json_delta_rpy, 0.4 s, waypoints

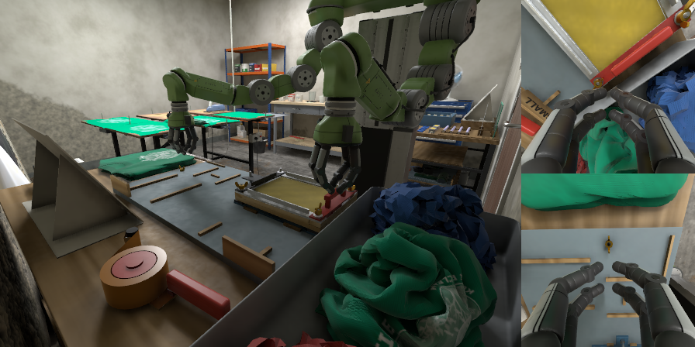R 541 -518 113, 0 0 -100, -100 -1 0, 12, tips 18 -14 147, 18 14 146, -18 14 147, -18 -14 147. L 579 114 145, 3 1 -100, -77 64 -2, 3, tips 18 10 147, 18 -9 147, -18 -10 147, -18 9 147. Base. Camera 1073 334 356, -71 -62 -33, -65 76 -1

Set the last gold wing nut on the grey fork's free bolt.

{"right": {"position": {"x": -1.7, "y": -39.4, "z": -44.8}, "rotation": {"roll": -0.1, "pitch": 0.2, "yaw": 4.9}, "thumb": {"thumb_x": 0.0, "thumb_y": 0.1, "thumb_z": -0.5}, "index": {"index_x": 0.0, "index_y": 0.3, "index_z": 0.1}, "middle": {"middle_x": 0.0, "middle_y": 0.3, "middle_z": 0.1}, "ring": {"ring_x": 0.0, "ring_y": -0.3, "ring_z": 0.1}}, "left": {"position": {"x": 8.8, "y": -29.5, "z": -19.8}, "rotation": {"roll": 1.8, "pitch": 5.9, "yaw": 26.0}, "thumb": {"thumb_x": -0.2, "thumb_y": 0.7, "thumb_z": 0.2}, "index": {"index_x": 0.0, "index_y": -0.1, "index_z": -0.5}, "middle": {"middle_x": 0.0, "middle_y": -0.4, "middle_z": 0.2}, "ring": {"ring_x": 0.0, "ring_y": 0.2, "ring_z": -0.6}}, "base": {"forward": 0.2, "left": -0.4, "turn_left": 0.0}}
